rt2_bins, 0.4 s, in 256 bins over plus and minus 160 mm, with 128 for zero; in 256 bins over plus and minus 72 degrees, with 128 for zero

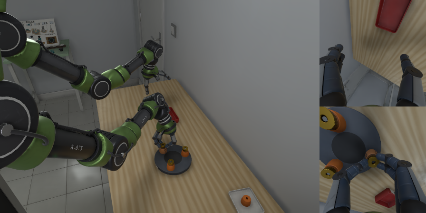R 552 123 66, -10 9 -99, -67 73 13, 15, tips 0 -17 143, 12 16 146, -12 15 145. L 688 443 195, 45 16 -88, -89 4 -45, 126, tips 0 75 145, 12 -74 147, -12 -74 147. Base. Camera 204 -535 817, 37 73 -58, 89 -46 -2

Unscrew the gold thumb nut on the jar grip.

0 129 129 128 128 128 216 254 128 128 128 128 128 128 128 128 128 128 128 128 128 128 128 0 128 128 128 128 128 128 128 128 128 128 128 128
